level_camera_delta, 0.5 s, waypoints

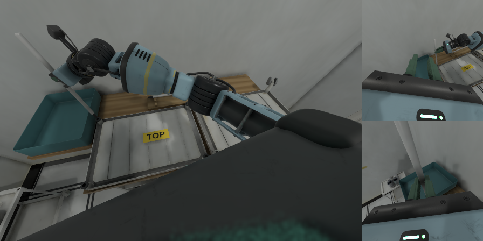R -408 242 355, -91 38 16, 18 0 98, 12. L -494 -33 48, 0 34 94, 89 43 -16, 26. Base. Head -23 54. Camera 524, 0 81 58, 100 0 0

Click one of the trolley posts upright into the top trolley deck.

R500530500500500500488 L500500500
